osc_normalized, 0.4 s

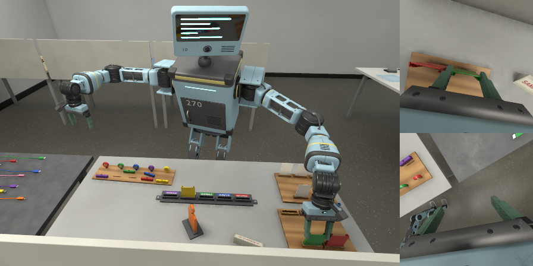R 407 -603 197, 0 0 -100, 1 -100 0, 110. L 586 607 82, 35 11 -93, 30 -96 0, 61. Base. Camera 1147 351 816, -79 -28 -55, -34 94 1

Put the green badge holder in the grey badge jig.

[0.000, 0.000, 0.000, 0.000, 0.000, 0.000, -1.00, -0.034, -0.191, 0.249, 0.000, 0.000, 0.000, -0.04, 0.000, 0.000, 0.000]
